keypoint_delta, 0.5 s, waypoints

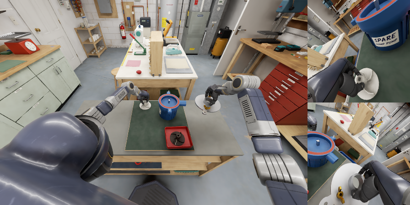R 341 454 455, -1 100 0, -8 0 100, 30, tips 15 15 125, 15 76 126, 6 45 63, -10 43 56, -22 42 51. L -74 635 611, 0 100 0, -82 0 -57, 8, tips 15 -29 124, 16 -61 125, 7 -44 69, -10 -40 61, -21 -40 55. Base. Head 31 46. Camera 686, 0 72 69, 100 0 0

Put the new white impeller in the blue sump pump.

R501498500498501515500501485t501514498i501487498m500500500r500500500l501499501 L499490500509500505495500495t505461480i508538478m500500495r500499497l500500497 B500500500
